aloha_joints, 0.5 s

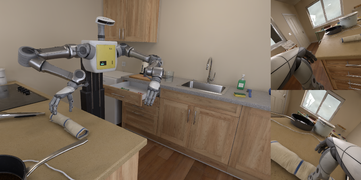R joints 9 88 -43 133 30 -101 143, 429 -566 1003, 11 -17 -98, 7 -98 18, 82, tips 11 2 134, 25 100 135, 7 100 136, -11 100 131. L joints 74 24 -73 78 80 -36 16, 713 -139 1032, -11 -29 -95, -59 79 -17, 82, tips 11 -2 134, 25 -100 135, 6 -100 135, -11 -100 131. Torso joints 830. Base. Camera 1304 -943 1400, -63 72 -28, 75 66 4
[1.291, 0.424, -1.275, 1.359, 1.397, -0.625, 0.286, 0.79, 0.011, -0.002, 0.134, 0.025, -0.100, 0.135, 0.006, -0.100, 0.135, -0.011, -0.100, 0.131, 0.164, 1.544, -0.748, 2.321, 0.525, -1.754, 2.502, 0.79, 0.011, 0.002, 0.134, 0.025, 0.100, 0.135, 0.007, 0.100, 0.136, -0.011, 0.100, 0.131, 0.830, 0.000, 0.000, 0.000]

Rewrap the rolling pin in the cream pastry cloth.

[1.291, 0.423, -1.275, 1.359, 1.397, -0.625, 0.286, 0.79, 0.010, -0.002, 0.134, 0.025, -0.100, 0.135, 0.006, -0.101, 0.135, -0.011, -0.101, 0.131, 0.242, 1.464, -0.776, 2.307, 0.492, -1.803, 2.432, 0.80, 0.010, 0.001, 0.134, 0.025, 0.101, 0.135, 0.007, 0.100, 0.136, -0.011, 0.101, 0.131, 0.830, 0.008, 0.002, -0.055]
